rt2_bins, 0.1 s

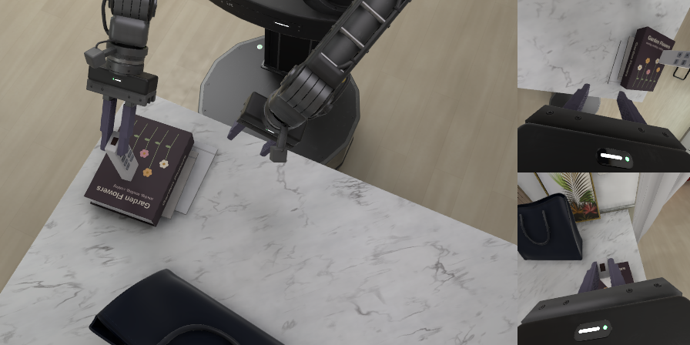R 664 -67 220, 71 9 -70, 12 -99 0, 22. L 527 142 164, 3 -37 -93, 8 -92 37, 62. Camera 951 358 1122, -36 -16 -92, -42 91 0

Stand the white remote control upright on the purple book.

0 124 128 121 128 128 128 228 128 128 128 128 128 128 113
